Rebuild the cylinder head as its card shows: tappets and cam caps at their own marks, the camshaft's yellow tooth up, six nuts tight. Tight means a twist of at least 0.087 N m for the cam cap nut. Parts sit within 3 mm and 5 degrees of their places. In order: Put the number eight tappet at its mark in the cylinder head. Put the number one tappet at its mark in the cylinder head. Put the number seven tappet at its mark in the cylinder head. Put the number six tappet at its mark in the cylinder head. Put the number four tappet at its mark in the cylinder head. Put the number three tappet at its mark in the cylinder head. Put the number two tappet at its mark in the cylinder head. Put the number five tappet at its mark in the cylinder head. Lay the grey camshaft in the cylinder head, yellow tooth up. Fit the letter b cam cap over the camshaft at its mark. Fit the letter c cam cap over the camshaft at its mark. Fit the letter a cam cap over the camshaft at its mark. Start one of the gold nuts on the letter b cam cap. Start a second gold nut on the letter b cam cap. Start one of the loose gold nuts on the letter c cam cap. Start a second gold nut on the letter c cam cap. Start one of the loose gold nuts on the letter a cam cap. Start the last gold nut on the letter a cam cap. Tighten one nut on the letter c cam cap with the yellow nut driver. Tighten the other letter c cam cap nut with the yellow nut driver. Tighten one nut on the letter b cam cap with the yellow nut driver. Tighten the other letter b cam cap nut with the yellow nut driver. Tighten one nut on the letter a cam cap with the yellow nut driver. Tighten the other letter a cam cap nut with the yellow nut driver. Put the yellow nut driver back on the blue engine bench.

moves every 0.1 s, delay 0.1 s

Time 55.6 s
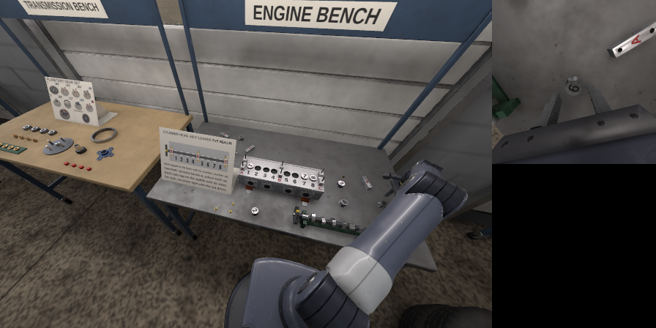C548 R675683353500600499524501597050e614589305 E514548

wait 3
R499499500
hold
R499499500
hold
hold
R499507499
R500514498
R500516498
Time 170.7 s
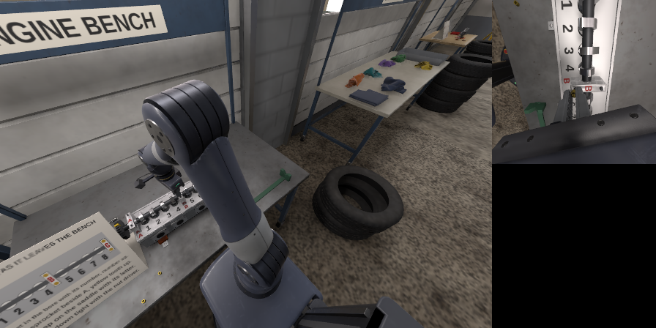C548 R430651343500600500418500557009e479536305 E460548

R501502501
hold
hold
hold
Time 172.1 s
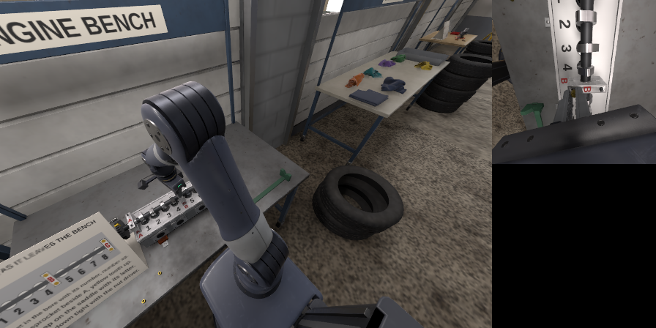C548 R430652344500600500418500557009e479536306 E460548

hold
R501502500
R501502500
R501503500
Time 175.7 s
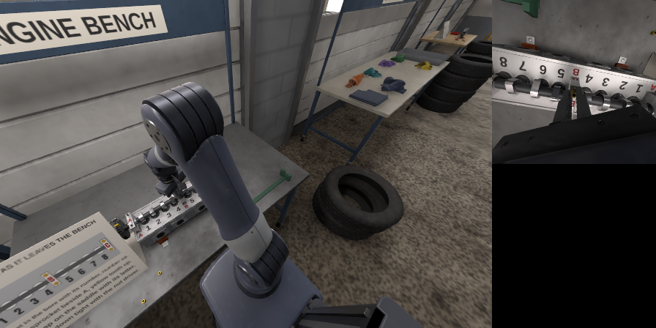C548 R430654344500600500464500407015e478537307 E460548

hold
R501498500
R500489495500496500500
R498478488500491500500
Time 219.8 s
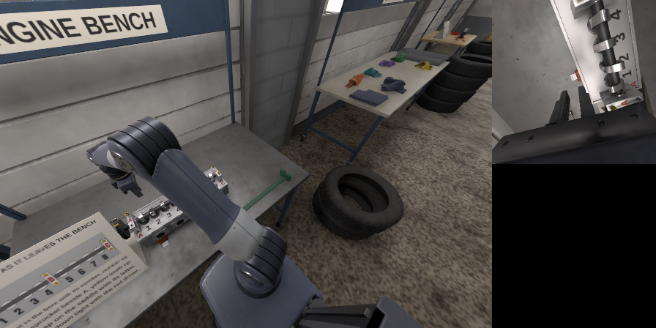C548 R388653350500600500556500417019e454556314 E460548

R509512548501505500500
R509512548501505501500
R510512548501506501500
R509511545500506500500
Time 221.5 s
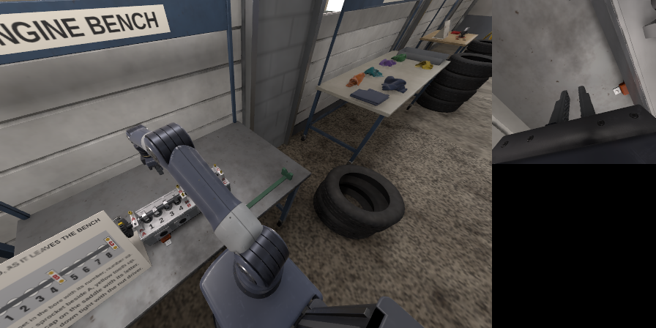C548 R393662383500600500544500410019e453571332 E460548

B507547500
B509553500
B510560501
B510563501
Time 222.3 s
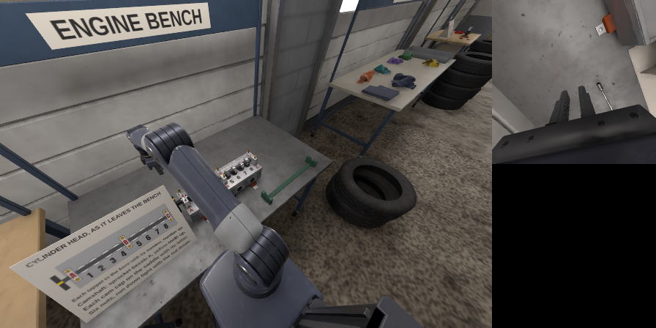C548 R393662383500600500544500410019e453571332 E460548

B509558500
B508552500
B507544500
B506535501
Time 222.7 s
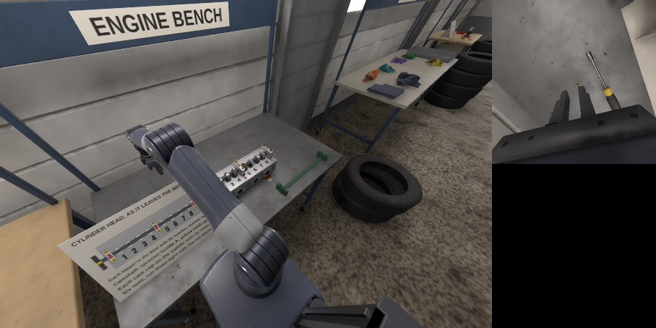C548 R394662383500600501544500410019e453571332 E460548

B504526500
B502514500
hold
hold
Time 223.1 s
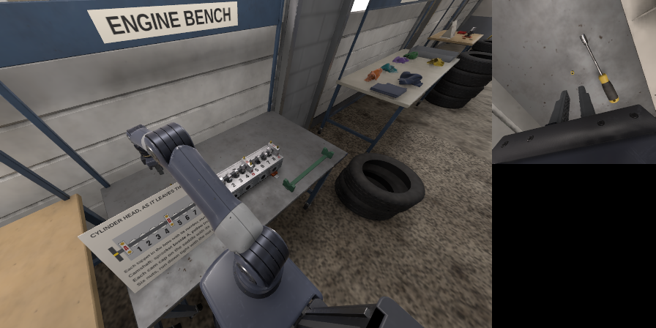C548 R394662383500600501544500410019e453571332 E460548

hold
hold
R501513499500500500505
R502528498
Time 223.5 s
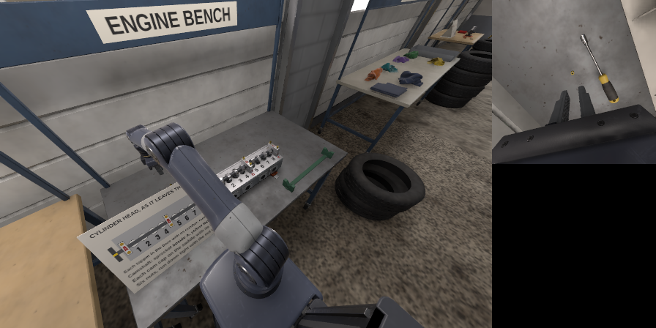C548 R393664383500600501544500410022e452572332 E460548

R502540498
R501543499
R501538499
R501530499
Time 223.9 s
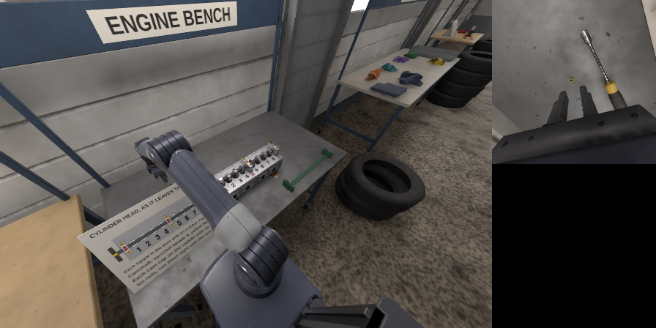C548 R393680382501600500544500410024e450578334 E460548

R501516500
R501505500
R501500500
hold
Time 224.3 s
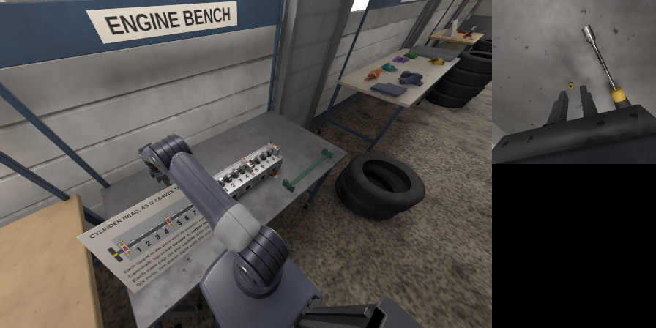C548 R393686382500600500544500410024e448583335 E460548

hold
hold
R502505502499504501500
R503511504499507501500
R503516505500507500500
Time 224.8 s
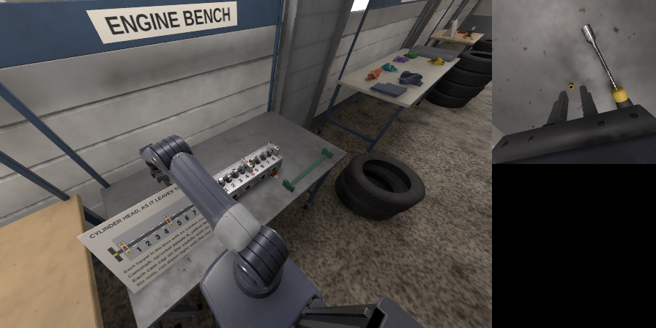C548 R394688383500600500541500409024e448584336 E460548

R502515503500505500500
R502510501
R501504500500501500500
hold
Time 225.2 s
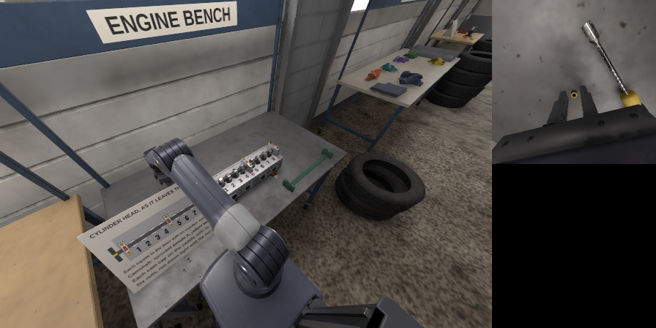C548 R394694384500600499535499406024e448589338 E460548

hold
hold
R501499500500500500476
hold
hold
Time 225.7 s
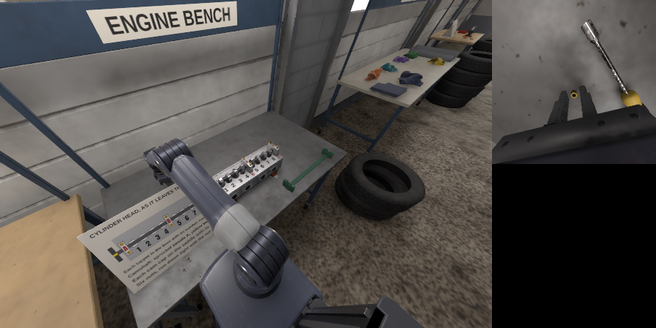C548 R394694384500600499535499406013e448589338 E460548

hold
hold
hold
R502490499
R503475499
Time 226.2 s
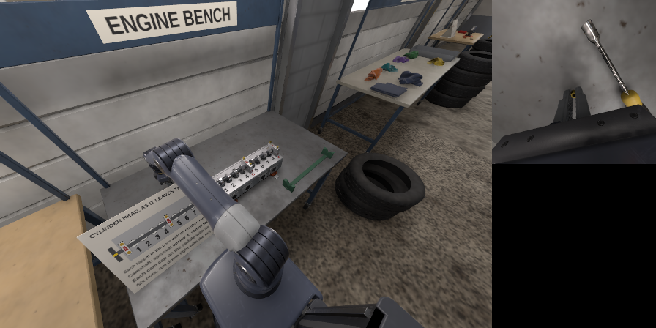C548 R394693384500600499535499406009e448588338 E460548

R507460498501501500500
R512452496500502500500
R519450493500503500500
R526452490500504500500
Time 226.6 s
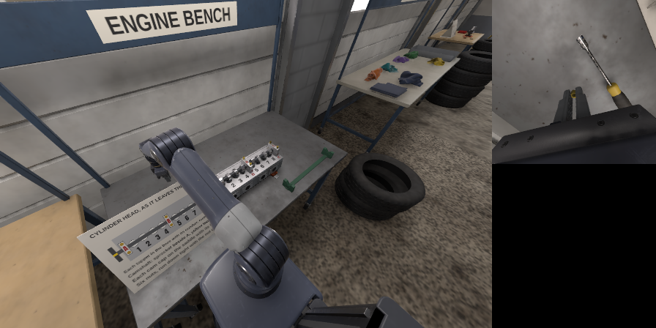C548 R399674383500600500532500405009e454572333 E460548

R532458488499505500500
R537461487499506500500
R540464486500507499500
R540464485500507499500
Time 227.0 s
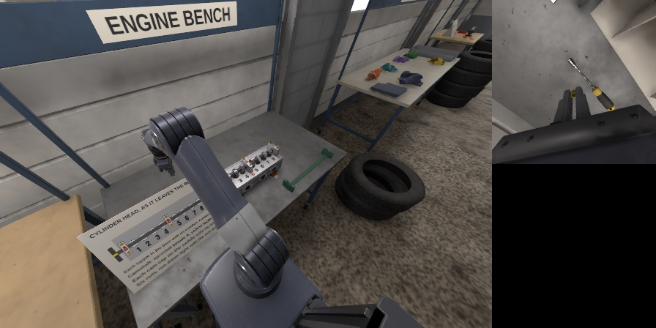C548 R414657377500600500524500403009e466554326 E460548

R541464485500507500500
R541465486499507500500
R541464485499507499500
R540464485500506499500
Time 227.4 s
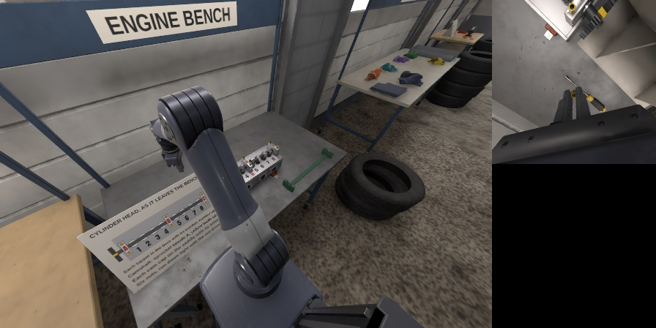C548 R431642371499600500514500401009e479540317 E460548

R541464485500506500500
R541464485500507500500
R542466486499507499500
R542467485499507499500
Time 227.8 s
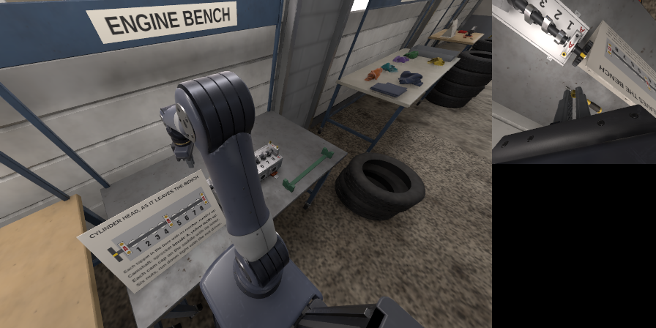C548 R446628366499600500506500400009e490533307 E460548

R543478485500507500500
R545494484500508500500
R537516487499506499500
R523536492500504499500
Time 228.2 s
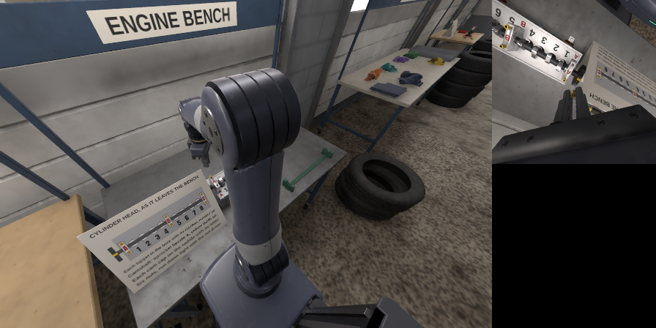C548 R465624359499600500494500400009e503527294 E460548

R511549496
R504554498
R501548500500500500500
R500538500
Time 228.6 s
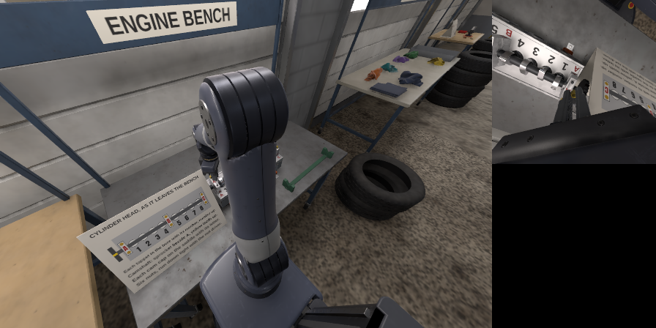C548 R468643358500600500492500400009e500529300 E460548

R500523500
R500510500
R501503500
hold
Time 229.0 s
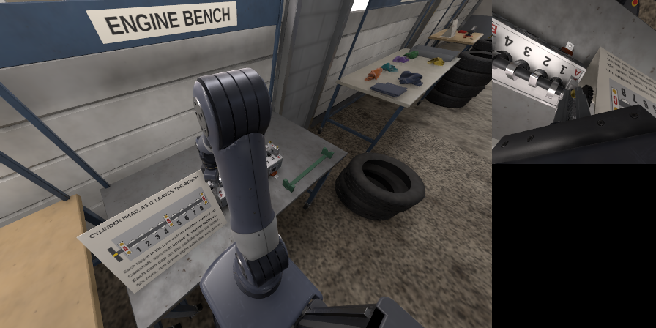C548 R468652358500600500492500400009e497532308 E460548

hold
hold
R500501501
R499502503
R499502503
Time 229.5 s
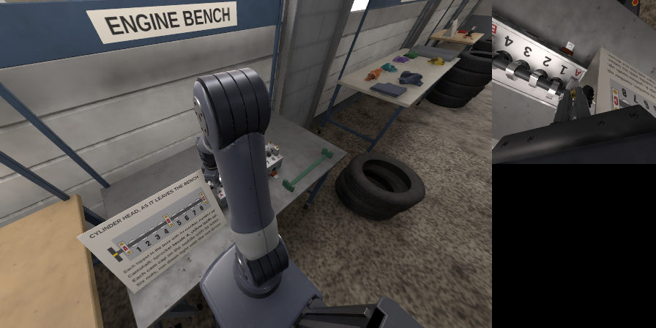C548 R468653359500600500492500400009e496532309 E460548

R500502501
R501502499
R501503499
R501503500
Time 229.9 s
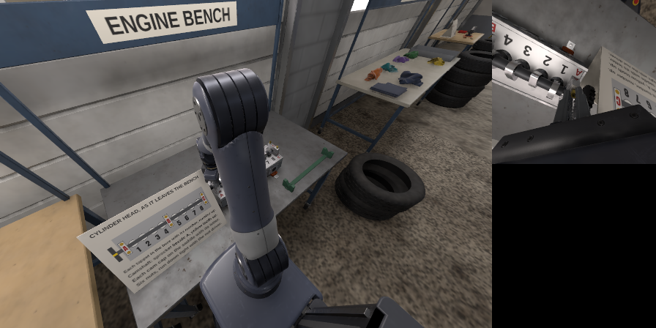C548 R468654359500600500492500400009e496532309 E460548

R500504500500504500500
R500502499500525500500
R501502499500543500500
R501502499500533500500
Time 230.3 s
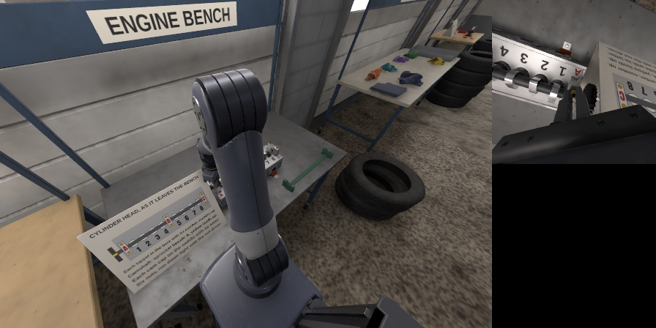C548 R468654359500600500460500408009e495533310 E460548

R501501499500513500500
hold
hold
R501500500
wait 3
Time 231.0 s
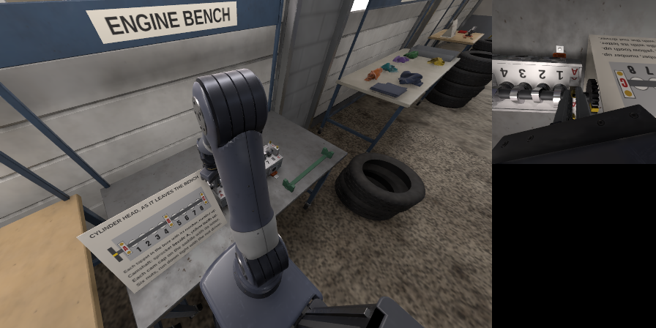C548 R468654359500600500450500414009e496533310 E460548

hold
hold
hold
hold
R501500500500500500535
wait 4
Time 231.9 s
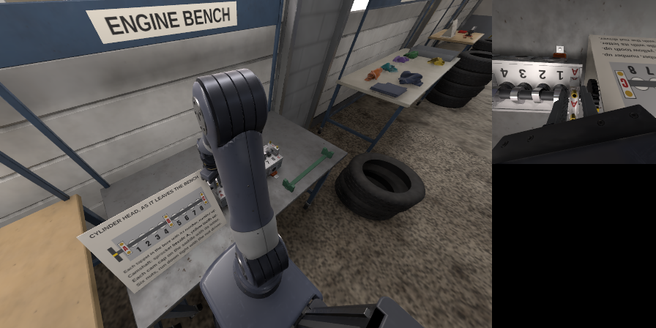C548 R468654359500600500450500414033e495533310 E460548

hold
R500499500
R500489499
R500475498
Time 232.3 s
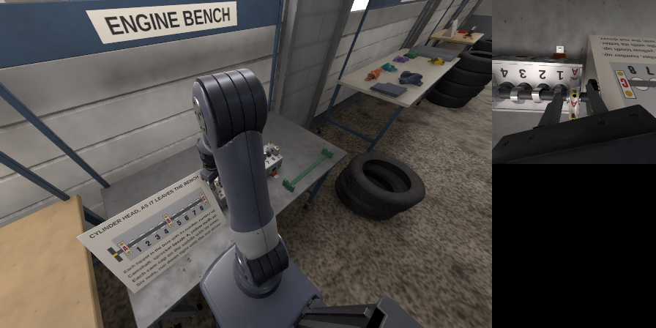C548 R468654359500600500450500414044e495533310 E460548

R499462492499497499500
R496455484499494499500
R492459472499489498500
R489470460498484496500
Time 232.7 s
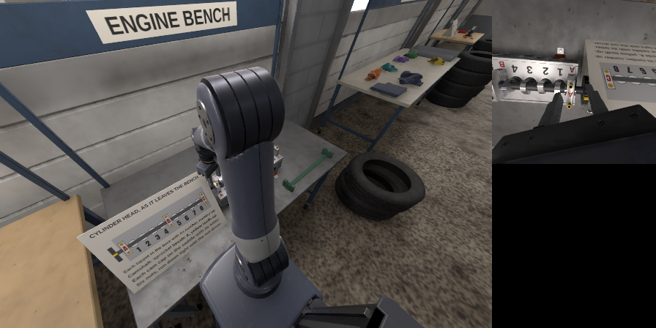C548 R467637354501600500455500410044e502528294 E460548

R486480454498482495500
R484485450498480495500
R479488453498479495500
R470488459498477494500
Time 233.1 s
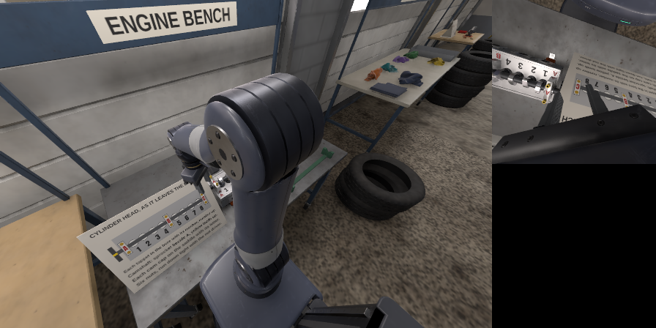C548 R461629337507600499478501403044e506526285 E460548

R460488473499478494500
R452489486499479495500
R449491500499482496500
R449493511500485496500
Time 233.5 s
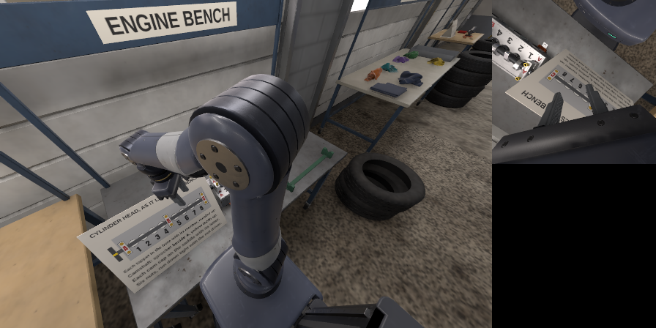C548 R443623324517599503513500401044e497527288 E460548

R449494518500487497500
R451495521500489498500
R450494523501489498500
R452494523501489498500
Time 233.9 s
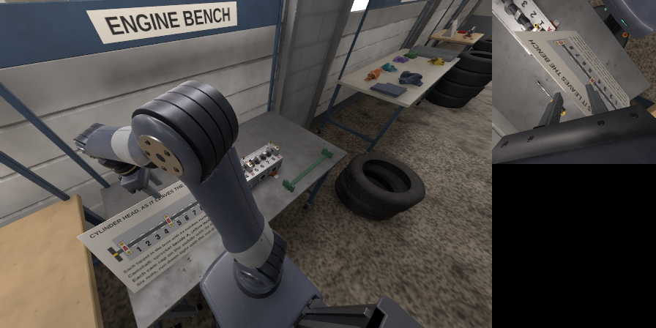C548 R421621332521598506532499405044e478534296 E460548

R451494523501489498500
R452494523501489498500
R452495523502489498500
R451496523502489498500
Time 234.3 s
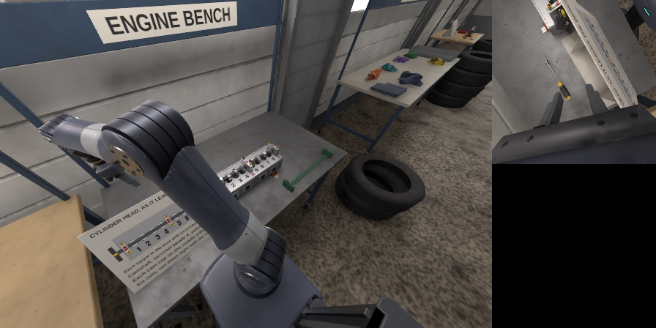C548 R399618341523597511547499412044e460546303 E460548

R455507522502490499500
R461522519502491499500
R474537513501494499500
R488548506
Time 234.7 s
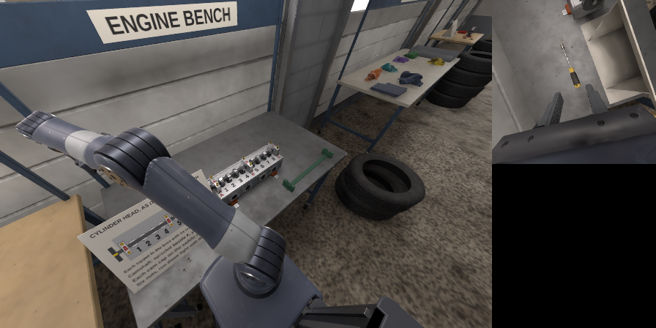C548 R381624350524596517559500419044e444564308 E460548

R498554502501499501500
R501553500
R501555499
R501554500
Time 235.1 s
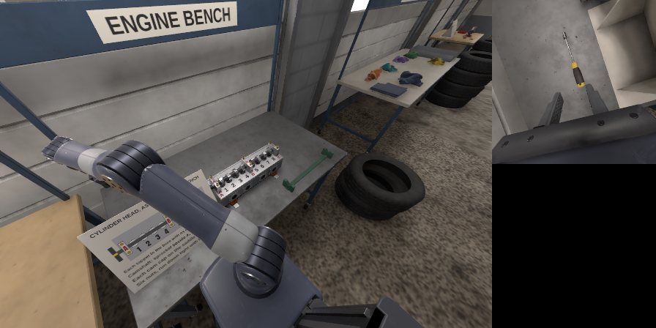C548 R379647351524595518560500420044e440570310 E460548

R501554500
R501553500
R502549499
R502540499
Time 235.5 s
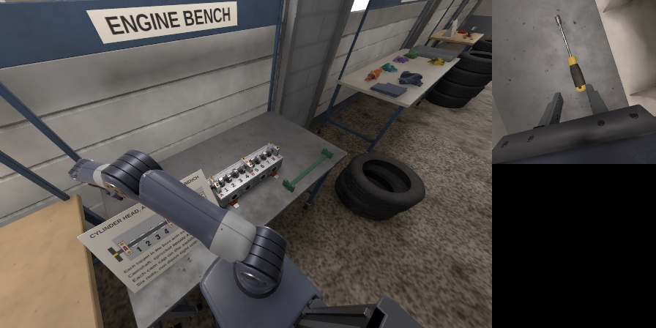C548 R379671350524595518560500420044e435579312 E460548

R501525500
R501511500
hold
hold
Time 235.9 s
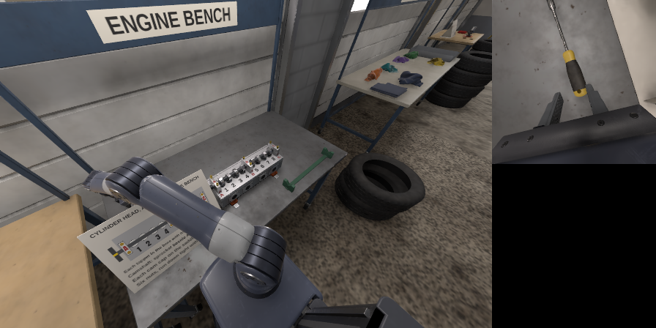C548 R379680350524596518560500420044e434583312 E460548

R503501500
R508512499500497500500
R513523499500494500500
R513527501500495500500
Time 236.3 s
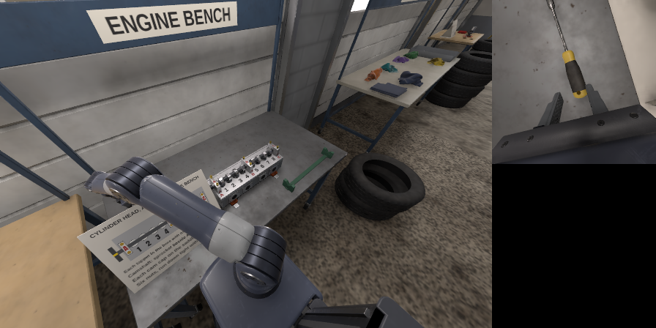C548 R380684350523595519563500422044e434583313 E460548

R510525503
R505515503
R503505501
R502501500
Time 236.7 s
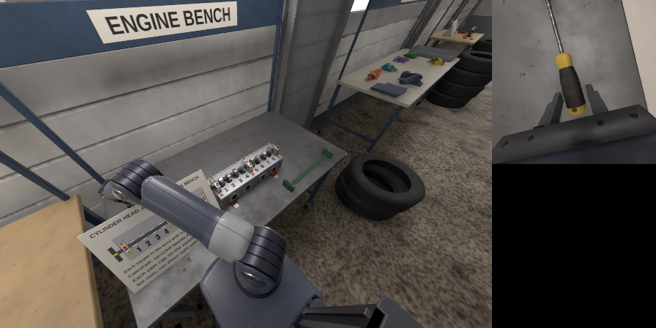C548 R383693351523595519565500424044e433586314 E460548

hold
R501499500
hold
R501499500500500500460
